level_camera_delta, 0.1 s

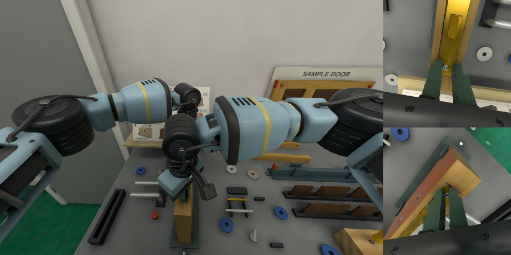R -22 372 206, -1 100 0, -64 -1 -77, 8. L -15 372 415, 0 100 1, -100 0 10, 16. Base. Head 2 35. Camera 1429, 0 57 82, 100 0 0

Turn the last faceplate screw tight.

R500501500499558500493 L499504499499442499507 B500500500 E500500
